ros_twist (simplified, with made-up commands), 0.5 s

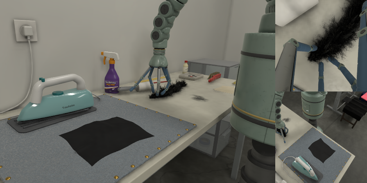R 523 9 22, 0 0 -100, -97 23 0, 41, tips 0 -27 192, 135 -44 169, 15 21 192, -15 21 192, -135 -44 169. Camera -73 854 324, 63 -73 -28, -75 -66 3

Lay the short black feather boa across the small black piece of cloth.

twist: {linear: {x: 0.002, y: 0.000, z: -0.025}, angular: {x: 0.00, y: 0.00, z: 0.00}}
gripper: {position: 0.041}
thumb: {thumb_x: 0.000, thumb_y: 0.000, thumb_z: 0.000}
index: {index_x: 0.003, index_y: -0.001, index_z: -0.002}
middle: {middle_x: 0.000, middle_y: 0.000, middle_z: 0.000}
ring: {ring_x: 0.000, ring_y: 0.000, ring_z: 0.000}
little: {little_x: -0.002, little_y: -0.001, little_z: -0.002}
